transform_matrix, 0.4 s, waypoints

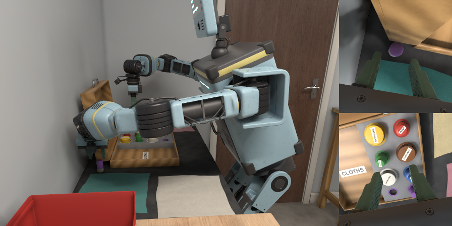R 470 -250 1009, 0 0 -100, 0 -100 0, 44. L 607 62 887, 0 -47 -88, -100 1 0, 44. Base. Camera 384 982 1332, -8 -96 -28, -100 8 0
right matrix: 1.000 -0.005 0.000 0.470 -0.005 -1.000 -0.003 -0.250 0.000 0.003 -1.000 1.009; gripper: 0.044
left matrix: -0.011 -1.000 -0.005 0.607 -0.885 0.012 -0.466 0.062 0.466 -0.001 -0.885 0.887; gripper: 0.044
base: 0.000 0.000 0.000

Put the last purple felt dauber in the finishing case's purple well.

right matrix: 1.000 -0.005 -0.001 0.470 -0.005 -1.000 -0.003 -0.250 0.000 0.003 -1.000 1.009
left matrix: -0.011 -1.000 -0.005 0.606 -0.885 0.012 -0.466 0.037 0.466 -0.001 -0.885 0.839
